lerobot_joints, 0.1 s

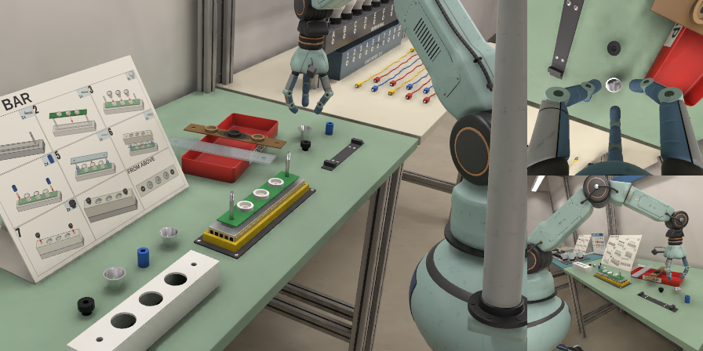R joints 35 39 73 5 61 -37, 476 -349 95, -1 0 -100, 100 -2 -1, 47, tips 0 -31 147, 27 16 147, -27 16 146. Torso joints 256. Base. Camera -145 1024 647, 42 -79 -45, -87 -49 5
{"j1.pos": 35.5, "j2.pos": 38.8, "j3.pos": 73.1, "j4.pos": 5.4, "j5.pos": 61.5, "j6.pos": -36.6, "grip.pos": 33, "thumb_x.pos": 0.0, "thumb_y.pos": -31.4, "thumb_z.pos": 146.5, "index_x.pos": 27.4, "index_y.pos": 16.2, "index_z.pos": 146.7, "middle_x.pos": -27.4, "middle_y.pos": 16.0, "middle_z.pos": 146.3, "t1.pos": 255.5, "forward.pos": 0.0, "left.pos": 0.0, "turn_left.pos": 0.0}

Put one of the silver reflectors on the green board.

{"j1.pos": 36.2, "j2.pos": 42.2, "j3.pos": 71.0, "j4.pos": 5.4, "j5.pos": 59.7, "j6.pos": -37.3, "grip.pos": 33, "thumb_x.pos": 0.0, "thumb_y.pos": -31.6, "thumb_z.pos": 146.6, "index_x.pos": 27.3, "index_y.pos": 16.2, "index_z.pos": 146.7, "middle_x.pos": -27.1, "middle_y.pos": 16.2, "middle_z.pos": 146.7, "t1.pos": 255.5, "forward.pos": -0.1, "left.pos": -0.2, "turn_left.pos": 0.0}
